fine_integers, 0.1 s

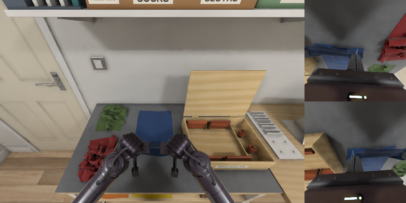R 439 -89 904, 39 0 -92, 1 100 0, 2. L 441 67 905, 39 0 -92, 1 100 0, 2. Base. Head 0 42. Camera 137 0 1499, 74 0 -67, 0 -100 0
43870,-8927,90438,147,27377,-26,214,44068,6735,90505,106,27430,-7,217,0,0,0,-9,7338

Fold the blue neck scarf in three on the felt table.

42839,-8938,89572,147,27212,-22,70,43039,6827,89540,106,27266,-5,57,-19,-1,0,-1,7343
